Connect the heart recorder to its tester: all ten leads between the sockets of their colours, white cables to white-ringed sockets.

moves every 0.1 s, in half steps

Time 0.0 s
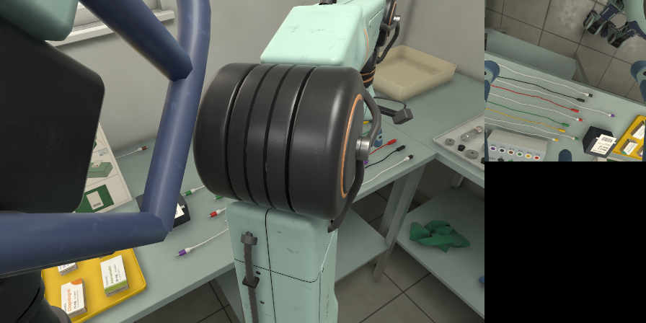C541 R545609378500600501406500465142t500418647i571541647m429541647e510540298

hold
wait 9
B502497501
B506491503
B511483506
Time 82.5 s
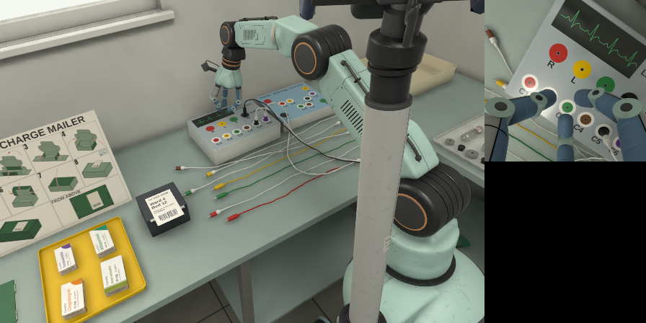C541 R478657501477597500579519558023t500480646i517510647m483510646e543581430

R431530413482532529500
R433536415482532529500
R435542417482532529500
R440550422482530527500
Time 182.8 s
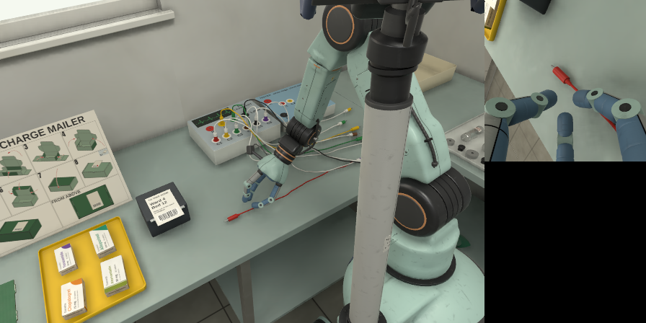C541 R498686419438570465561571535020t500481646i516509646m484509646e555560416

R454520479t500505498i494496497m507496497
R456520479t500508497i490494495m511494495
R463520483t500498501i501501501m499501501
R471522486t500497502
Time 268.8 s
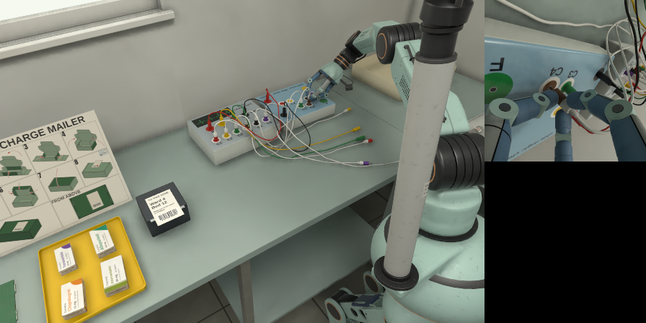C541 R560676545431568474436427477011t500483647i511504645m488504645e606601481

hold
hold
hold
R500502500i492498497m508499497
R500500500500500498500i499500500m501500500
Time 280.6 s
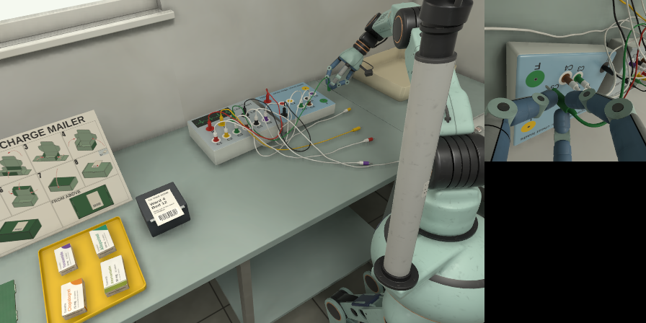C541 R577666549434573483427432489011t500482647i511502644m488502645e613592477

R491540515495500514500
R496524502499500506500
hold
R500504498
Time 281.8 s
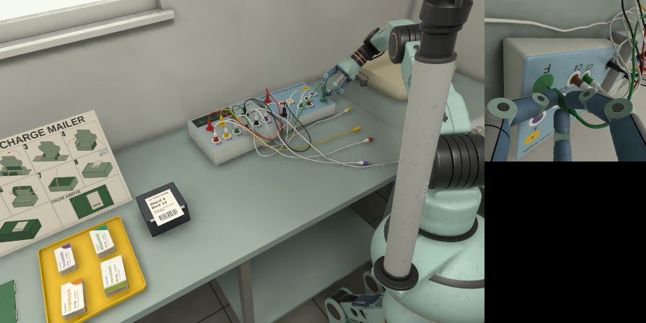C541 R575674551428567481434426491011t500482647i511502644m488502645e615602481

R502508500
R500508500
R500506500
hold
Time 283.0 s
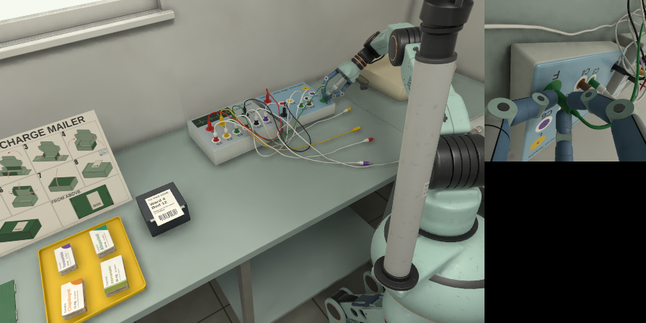C541 R576677551428567481434426491012t500482647i511504645m489505645e615604482

hold
Ri491498496m510497495
R498502500500502496500i497499499m503499499
R496496500504500482500t500499500i501500500m499500500
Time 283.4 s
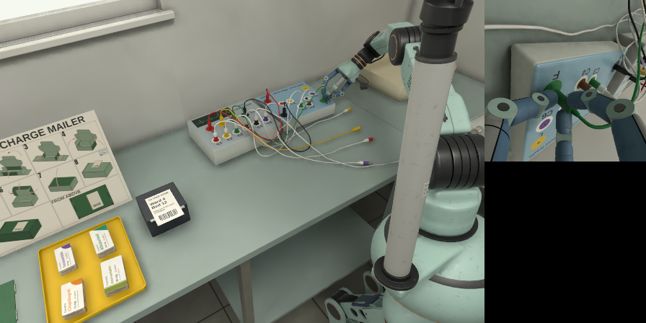C541 R576677551428567481433426492013t500482647i512504645m488505645e615603482

R494490499509500463500t500496500i502502500m497501500
R492486499512500455500t500497500i502502500m498502500
R490484499512500455500
R492484499512500453500
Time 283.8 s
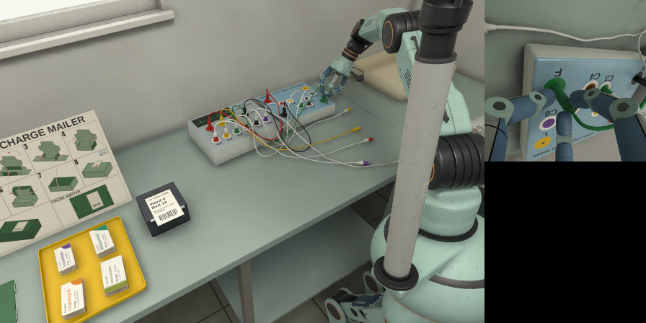C541 R575675550455588488413453487019t500479647i514506645m486507646e607592477

R494486499510500453500i502502500m498502500
R492486499512500453500i503503501m497502501
R492488501510500457500i503503501m497503501
R496492500508500473500
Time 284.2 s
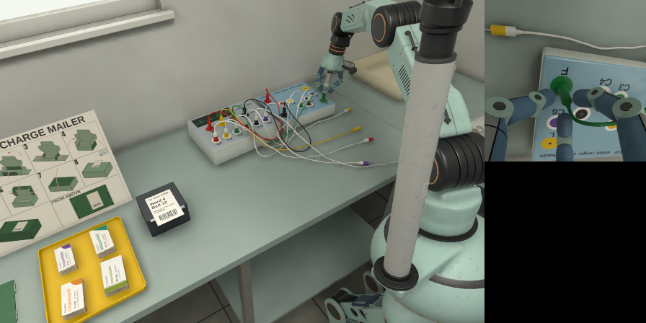C541 R574673550485599496403484484023t500479647i517509646m483509646e598584472

R498498500i501502501
hold
hold
R500498500498498500500t500505500i496498500m504498500
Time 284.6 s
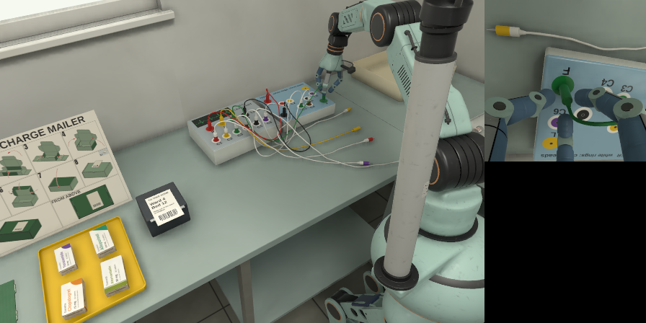C541 R574673550486599497402486484024t500479647i517510647m483510646e597584471

R498496498
R500498498500498500500t500505500i496497500
R500498500t500505500i496497500m504497500
Rt500505500i496497500m504497500
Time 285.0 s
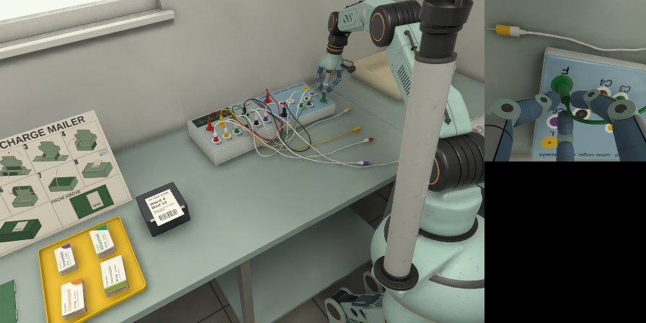C541 R574672550487599496403486482014t500485647i513507647m487508647e596584471

R500502500t500505500i495498500m504497500
R500508500t500505500i495498500m505498500
R500512500t500505500i495498500m505498500
R500514500t500505500i495497500m505498500
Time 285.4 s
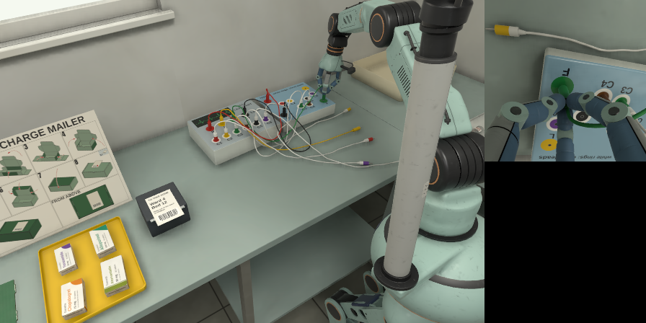C541 R574673550487599496403486483003t500491647i509505647m491505647e596584471

R500516500t500501500i498499499m502499499
R500522500t500505498i493495496m507496496
R500526500t500508496i488493493m511493494
R500528500t500509496m512493494
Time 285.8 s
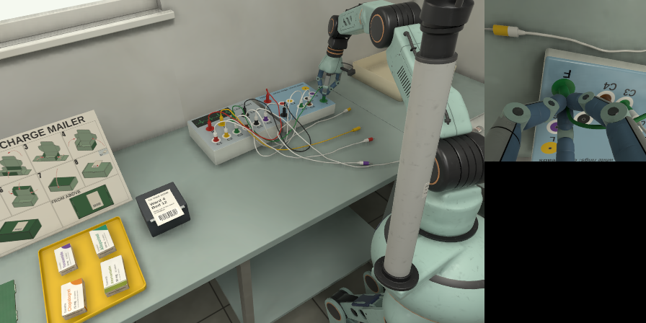C541 R574675550486599497403486482001t500493647i508505647m492505647e596585472

R500528498t500509495i487492492m513492493
R498530500t500509495i486492492
hold
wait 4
R500520500t500506497i489493494m511494494
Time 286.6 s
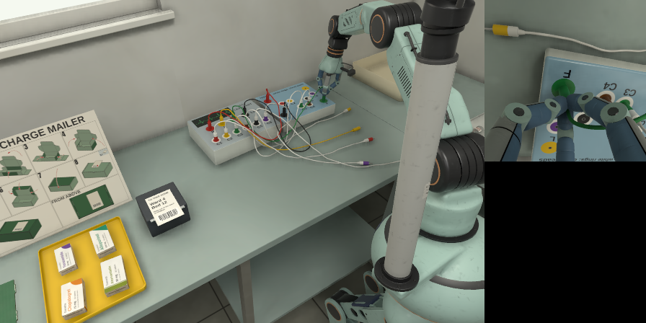C541 R574675550486599497403486482000t500495645i507504646m493504646e596585472

R500512500t500504498i490494495m509495495
R500504500i491495496m508495496
R500496498t500503499i492495497
R500496500i493496497m507496497
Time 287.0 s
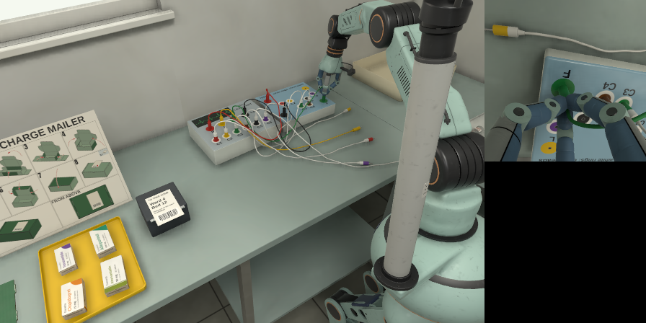C541 R574675550486599496403486483000t500495646i507504647m492504647e596585472

R500496500
Rt500503498
Rm507497496
Rt500504498i493496496
R500496500t500500499i496498497m503499497
R498494500t500493500i503502499m497503499
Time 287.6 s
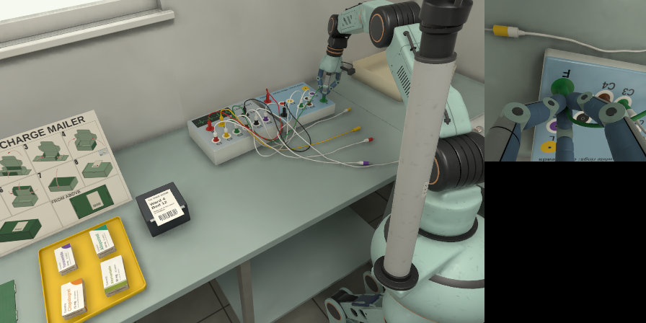C541 R574674550487599496403486483001t500493647i508504648m492504648e596584472

R498494500t500489500i508505499m492505499
Rt500489500i509506499m491506500
Rm493504500
Ri503502500
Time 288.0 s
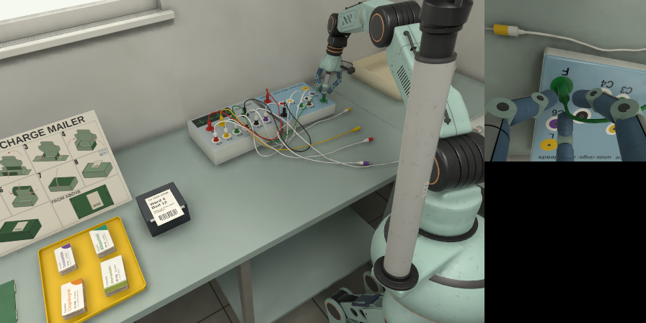C541 R574674550487599496403486483021t500481647i516509646m484509646e596584471

hold
hold
R500484500500500498500
R502466496502500496500
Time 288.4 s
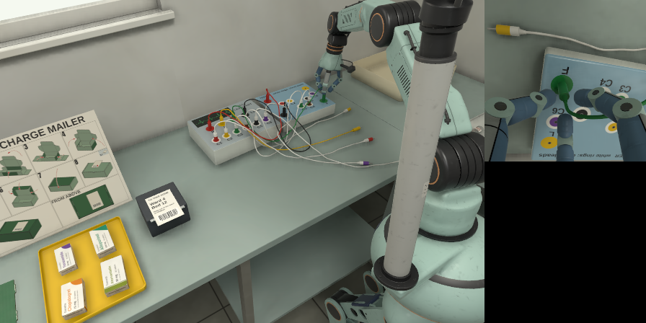C541 R574672550487599496402487483023t500480647i517510647m483510646e596584471

R504452478503498490500
R508446453504496482500
R513456423507494469500
R519474400511492461500
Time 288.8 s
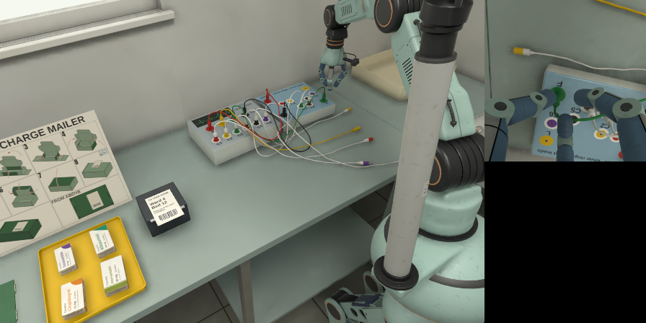C541 R577662538505600501402505479023t500480647i517510647m483510646e594571461

R522492390510492457500
R524508387510492455500
R522522390512492455500
R521530394512492457500t500501500
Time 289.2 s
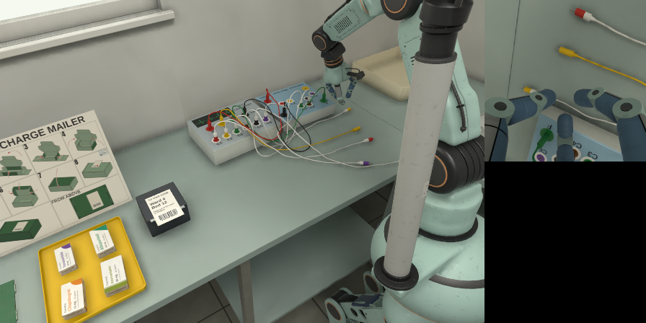C541 R582663517532594511409533476023t500480647i517510647m483510646e590557443

R519542400510492457500
R518554410508492459500
R514562427509494465500
R511568441507496469500
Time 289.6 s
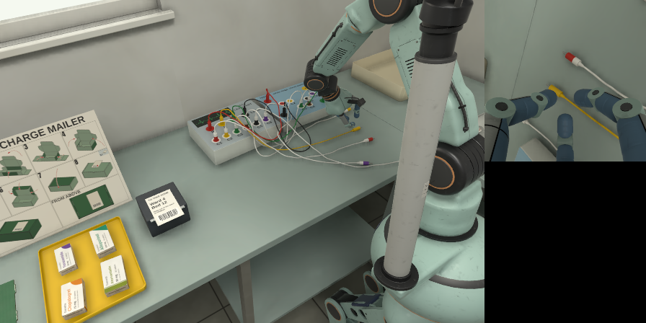C541 R588676496559578521426562475023t500481646i517510647m483510646e583557439

R508564457506496475500
R506554471505496484500
R503530486501498492500
R501510494
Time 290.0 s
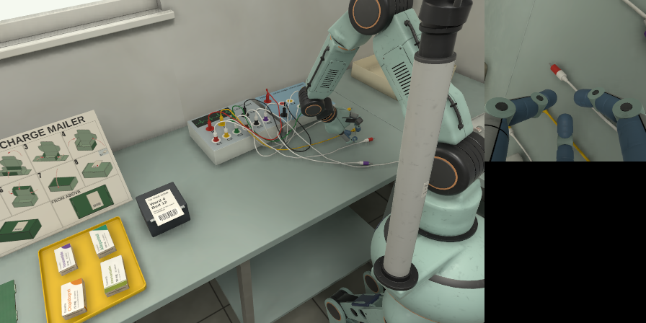C541 R589685491566571525434571476023t500481646i517510647m483510646e575564444

hold
R500500500
R502502502
R521510506t500504499i494497498m505497498
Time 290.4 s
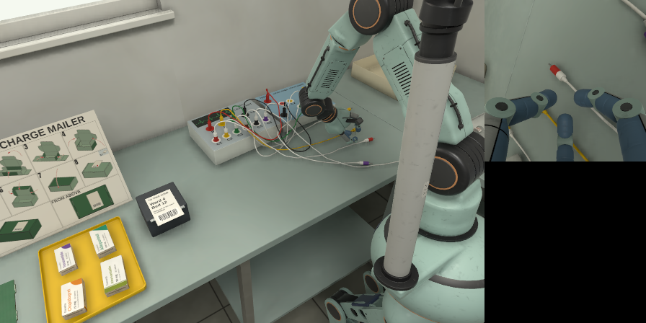C541 R590685491566571525433570476023t500481646i517510647m483510646e575564444

R539518513t500502500i498499500m502499500
R550520516t500505498i493496497m507496497
R548522516t500499501i501500501m499501501
R543522514i502501501m499501501
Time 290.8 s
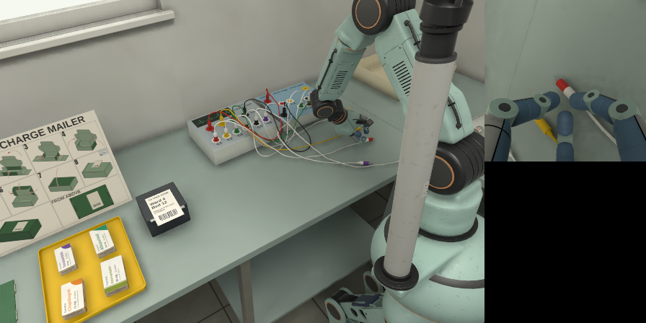C541 R600690495566571524433570476014t500484646i513507645m487508645e578566448

R537522513500502500500t500498501
R523522508
R508522503
R502520500
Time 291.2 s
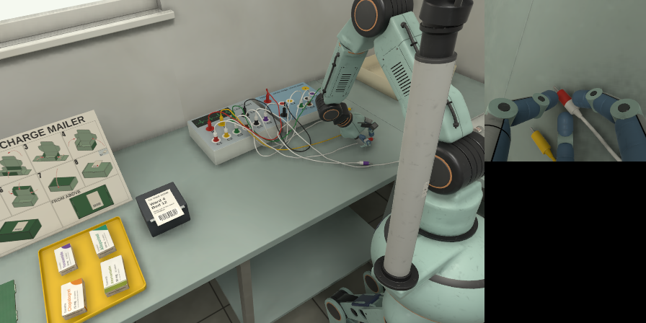C541 R604694496566571524433570476018t500483646i515509647m485509646e579569453

R502518500
R502512500
hold
Ri501506502m499506502
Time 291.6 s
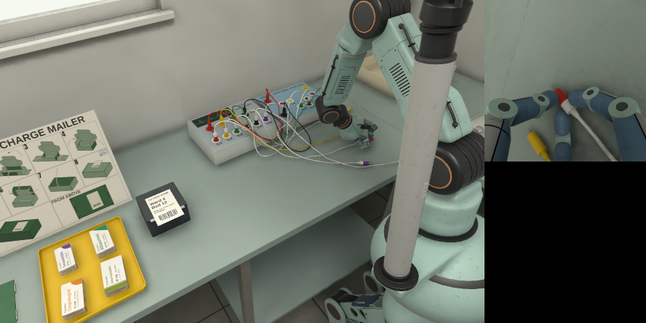C541 R604696496566571524433570476015t500483646i514504645m486504645e578570454

hold
Ri488497498m512497498
Ri482494491m517495492
Ri484495492
Ri486499493m514499493
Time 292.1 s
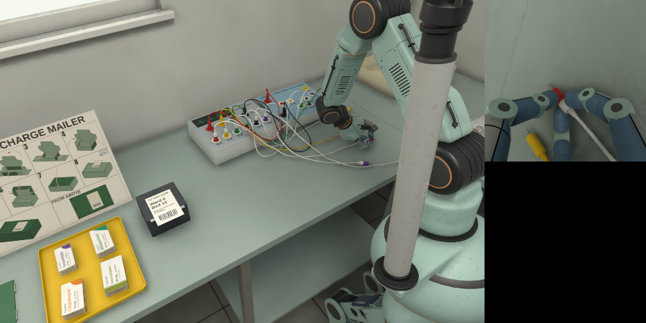C541 R604696496566571524433570476011t500483646i511501645m489501645e578571454

hold
Rm513501494
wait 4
R498496500
R498488500
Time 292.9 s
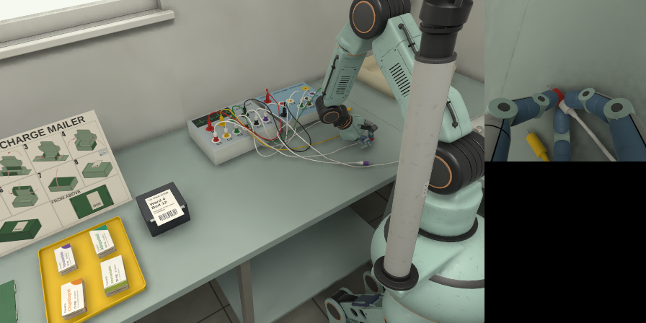C541 R604696496566571524433570476011t500483646i511502645m488502644e578570454

R498482500
R498478498
R500472498
R500470500
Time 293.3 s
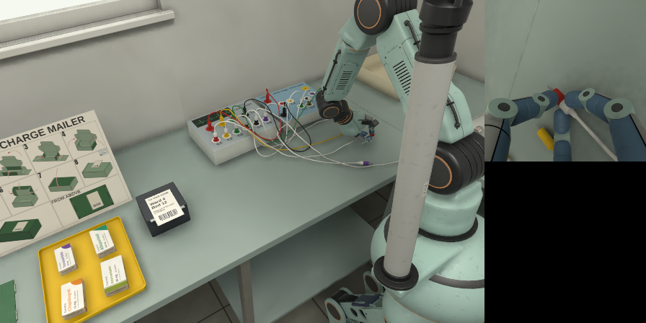C541 R604690496566571524433570476011t500483646i511502645m488502644e580567451

R500480500500500498500
hold
hold
hold
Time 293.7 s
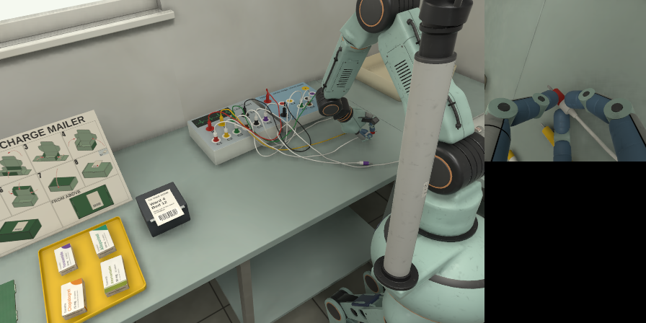C541 R604688496567571524434571476011t500483646i511502645m488502644e581565449

R496468504497500512500
R491432511492502523500
R487404513489502533500
R479392518487502539500
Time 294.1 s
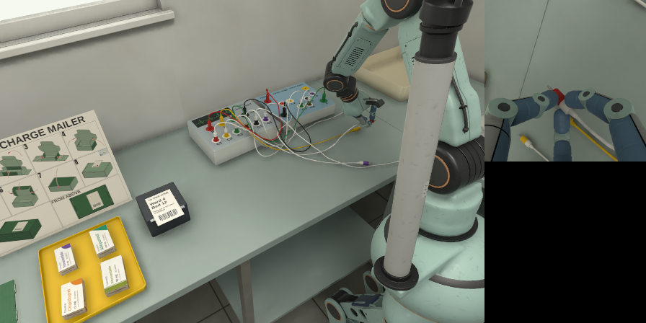C541 R601673498552583519421555473011t500483646i511502645m488502644e589555439

R466390529486502545500
R454398542482502550500
R437416556482502552500
R423440565482502552500
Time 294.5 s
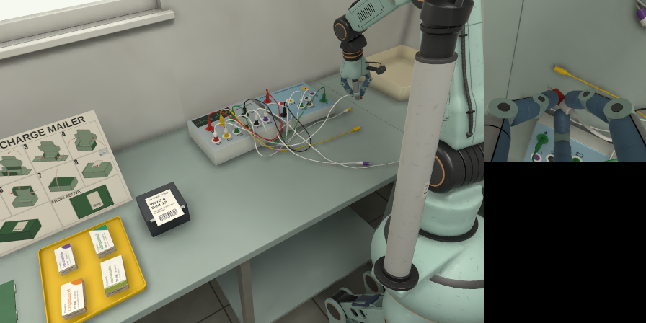C541 R591654506523597509408525470011t500483646i511502645m488502644e598548430

R414466574482500550500
R408486578484500548500
R407500578486502543500
R404508577486502543500
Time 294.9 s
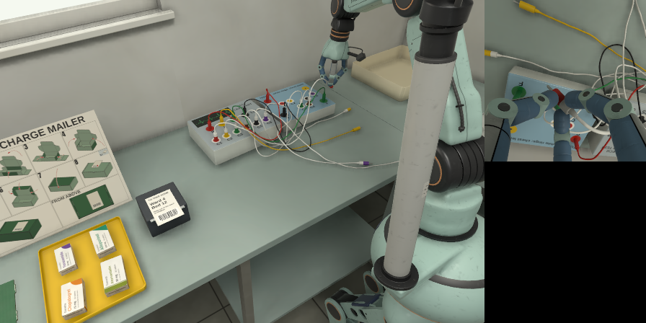C541 R567649524485599496406484470011t500483646i511502645m488502644e597556445

R404512577486502543500
R406512576486502543500
R408516576486502543500
R410524574486502543500
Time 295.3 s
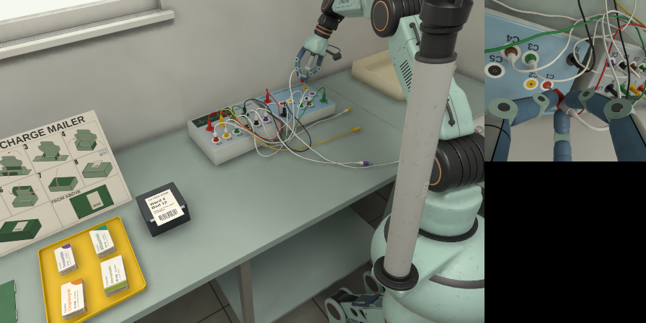C541 R546650540455588486416453474011t500483646i511502645m488502644e594574464

R421542565486502543500
R436562552488502541500
R463580531489502533500
R487586511492502525500
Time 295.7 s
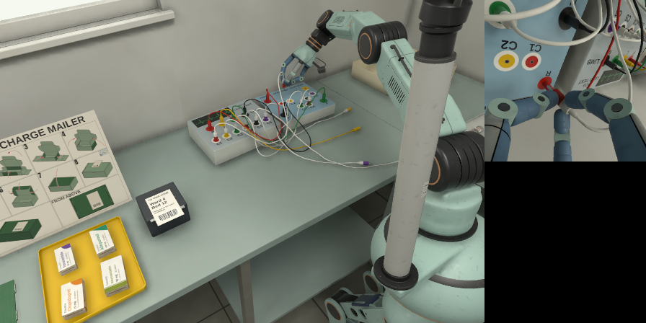C541 R534662549434572479431431479011t500483646i511502645m488502644e593599478

R498574500495502514500
R500552498497502506500
R500526498
hold
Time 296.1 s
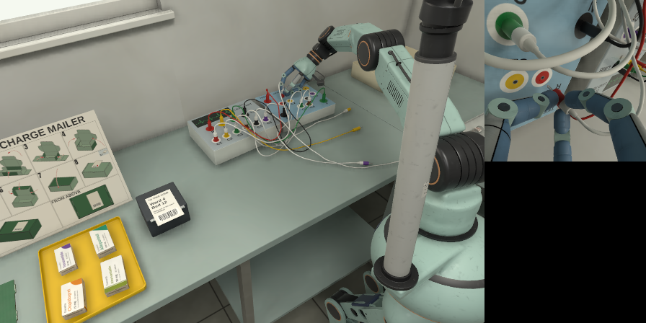C541 R534671549430568478434427481011t500483646i511502645m488502644e594605480

hold
hold
R498510498
R498518496498500498500
R498518498
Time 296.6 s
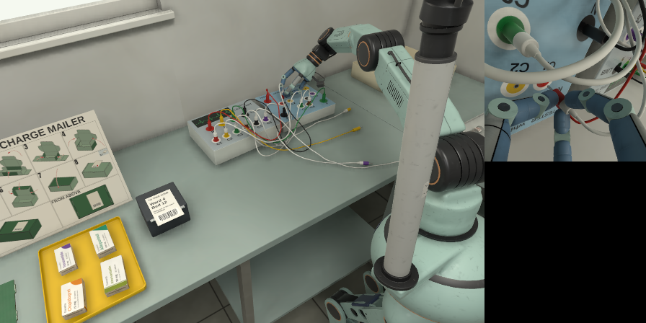C541 R534673549431569478434427481011t500483646i511502645m488502644e594606481

R498514500
R500512500
R500510500
hold
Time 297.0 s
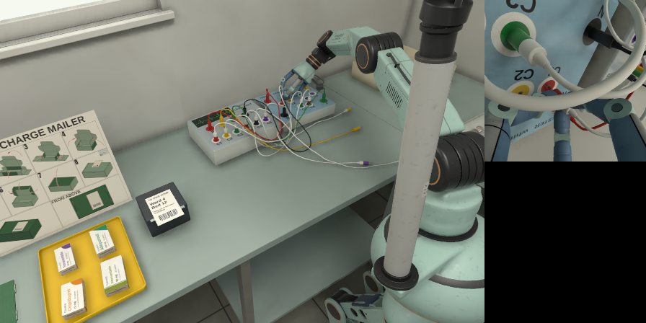C541 R533676549431569478434427482011t500483646i511502645m488503644e593607481

hold
hold
R502506500
R502510500
R502512500
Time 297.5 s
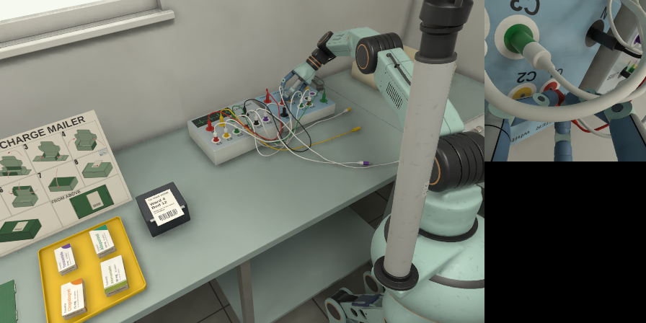C541 R534677549431569478434427482011t500483646i511502645m488504645e594608481

R502512500
R500508500
hold
hold
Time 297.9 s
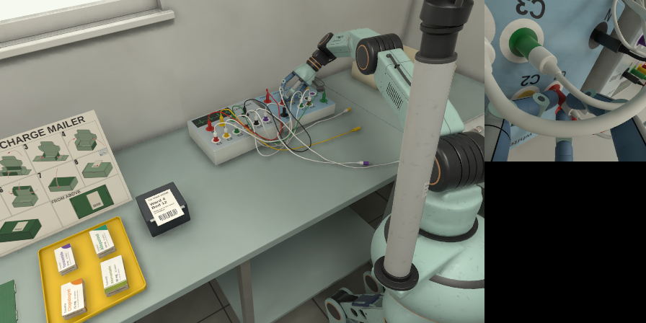C541 R534678549431569478434427482011t500483646i511503645m488505645e594608481

R500504500i493499497m507498497
R500500498502500498500i499500500m501500500
R498494498506500481500t500498500i502501500m498501500
R494490499509500465500
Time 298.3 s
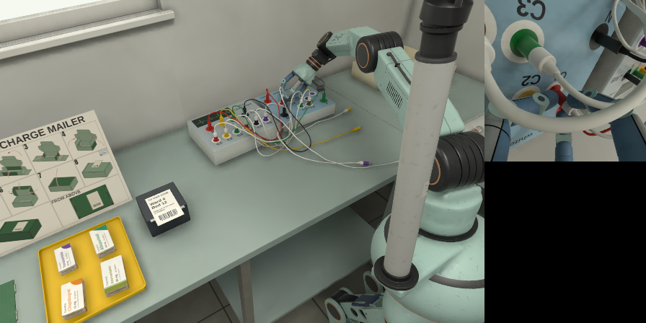C541 R534677549435573479430432480014t500482646i512504645m487505645e593606480

R492486499512500459500
R492484499514500457500
R492484499514500457500
R492486499512500457500
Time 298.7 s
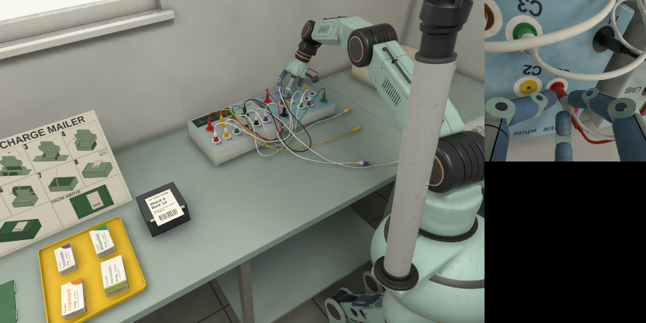C541 R533675548457589486414455475016t500481646i513504645m486506645e585599476

R492486499514500457500i503503501m498502501
R492486499512500459500i503504501m498503501
R496490500508500473500i503504501m497503501
Ri502503501
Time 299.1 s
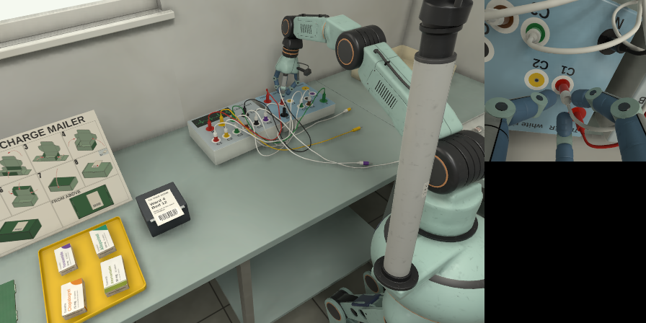C541 R532672548485599495405484473019t500481646i515507646m485508646e577599473

Rm499502501
hold
R498500498t500505500i496498500m504499500
R496498498m504498500
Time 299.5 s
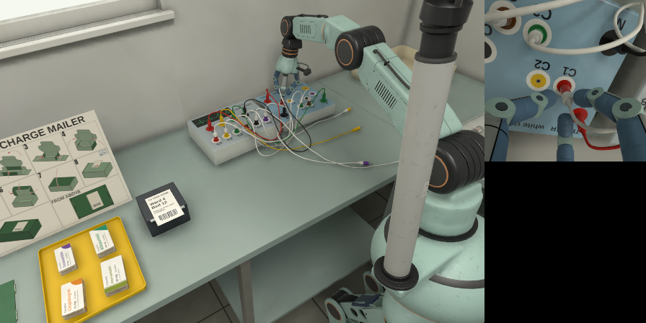C541 R533672548487599496405486473022t500481646i517509646m483510647e577599473

R496498496i496498500m504497500
R496500498t500505500i496498500m504497500
Rt500505500i496498500m504497500
R500500500i496498500m504498500
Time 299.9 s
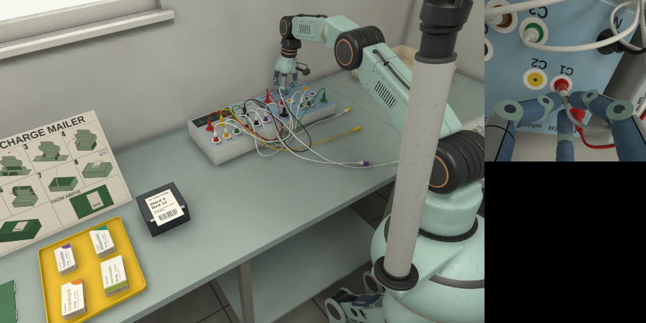C541 R532672548487599496405486473009t500488647i511506647m489506647e576599472

Rt500505500i496498500m504498500
R500506500t500505500i496498500m504498500
R500512500t500505500i495497500m505497500
R500516500t500501499i498498499m502498499
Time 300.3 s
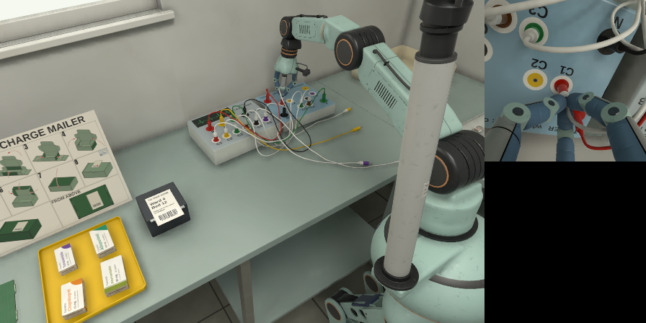C541 R532673548486599496405486473001t500493647i508505648m492505648e576599472

R500520500t500505498i492495496m508495496
R500524500t500508496i487492493m512493493
R500526500t500510496i486492492m514492492
R500528500
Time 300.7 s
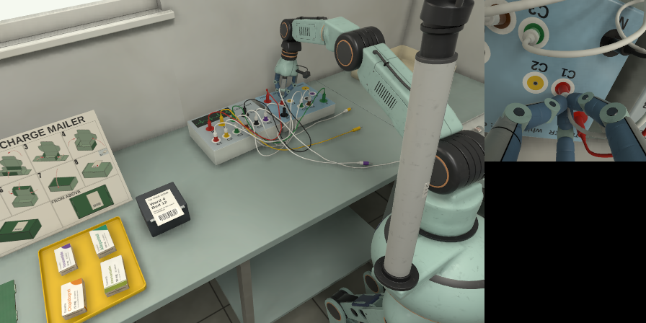C541 R532675548486599496405486473000t500495646i508505648m492505647e576600473

R498530498
R498530498
hold
hold
R498522498t500506497i489493494m511492494
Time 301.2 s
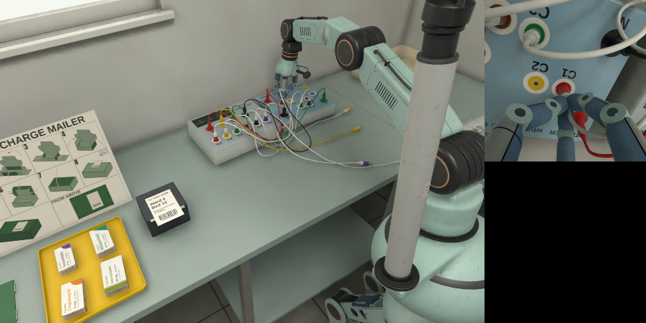C541 R532675548486599497405485473000t500495646i508505647m492505647e577599473

R498514498t500505497i490494494m510493494
R496504498t500505498i491494495m509494495
R498498498t500504498i492495496
R498496498m508495496
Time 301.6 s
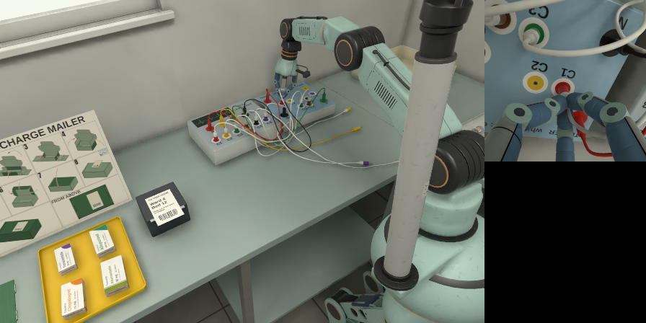C541 R532674548486599496405486473000t500494646i508505648m492505647e576599473

Ri492496496
Rt500504498
Rm507496496
Ri493497496m507497496
Rt500500499i496499497m503499497
R500494500t500493499i503503498m497503498
R500478500502500498500t500488500i508505499m492505499
